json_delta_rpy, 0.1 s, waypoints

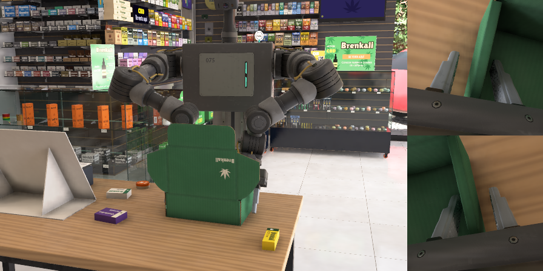R 550 -107 33, 46 -8 -88, -16 -99 0, 39. L 585 124 33, 48 -5 -88, -12 -99 -1, 44. Base. Camera 1849 252 494, -96 -19 -18, -20 98 -1

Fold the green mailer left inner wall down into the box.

{"right": {"position": {"x": -3.7, "y": 0.4, "z": 13.6}, "rotation": {"roll": 0.0, "pitch": -2.3, "yaw": -0.5}, "grip": 0.41}, "left": {"position": {"x": -4.9, "y": 0.4, "z": 13.7}, "rotation": {"roll": -0.4, "pitch": -1.4, "yaw": -0.5}, "grip": 0.41}, "base": {"forward": 0.1, "left": 0.0, "turn_left": 0.0}}
